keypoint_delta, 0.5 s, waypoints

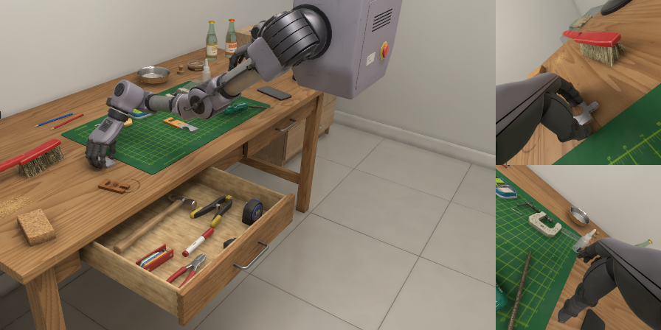R 10 676 1927, 0 100 0, -83 0 56, 96, tips 15 -12 123, 26 105 124, 5 106 125, -16 106 122, -40 102 103. L -423 780 1351, 0 100 0, 63 0 78, 46, tips 15 -17 124, 23 -77 125, 5 -78 125, -14 -78 121, -35 -79 110. Base. Camera 1555, 2 50 87, 100 -5 0

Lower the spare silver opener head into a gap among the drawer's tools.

R500500500 L500500500494500492507501508t500499500i500505500m500509500r500508500l502508500 B500500500
